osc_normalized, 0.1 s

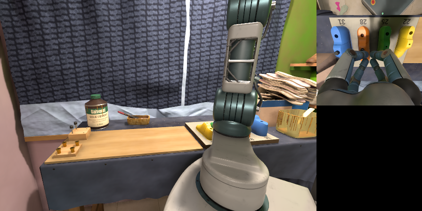R 94 -423 143, 0 0 -100, 100 -7 0, 13, tips 0 -16 158, 16 0 159, 0 16 158, -16 0 159. Base. Camera 55 339 324, 51 -82 -25, -85 -53 1

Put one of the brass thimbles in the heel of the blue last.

[0.128, 0.060, 0.006, 0.000, 0.000, 0.000, 0.67, 0.000, 0.000, 0.000, 0.000, 0.000, 0.000, 0.000, 0.000, 0.000, 0.000, 0.000, 0.000, 0.000, 0.000, 0.000]
